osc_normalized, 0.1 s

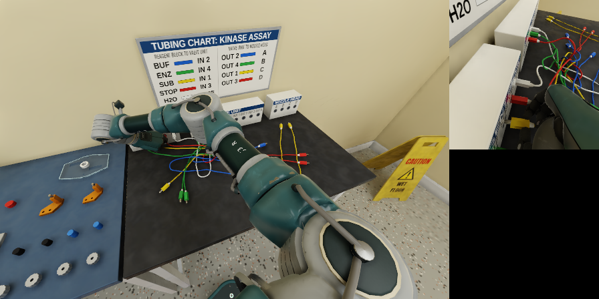R 683 -162 36, 43 -13 -89, -48 -87 -10, 0, tips 14 36 105, 19 57 108, 6 45 63, -10 43 55, -22 42 50. Base. Head -41 46. Camera 115 -54 529, 53 -45 -72, -65 -76 0

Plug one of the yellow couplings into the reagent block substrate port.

[0.010, 0.006, 0.000, 0.007, 0.030, 0.001, 1.00, 0.000, 0.000, 0.000, 0.000, 0.000, 0.000, 0.000, 0.000, 0.000, 0.000, 0.000, 0.000, 0.000, 0.000, 0.000, 0.000, 0.000, 0.000, 0.000, 0.000]
